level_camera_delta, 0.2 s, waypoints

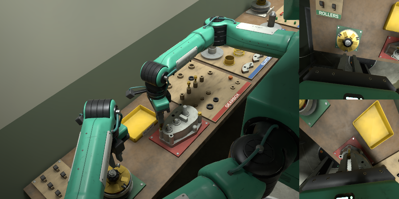R -40 756 726, 0 100 0, -32 0 95, 12. L -177 706 512, 0 100 0, 66 0 75, 19. Base. Camera 880, -7 67 74, 99 10 0

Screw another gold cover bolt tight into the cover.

R500504500500500500488 L500500500500500500500 B500500500
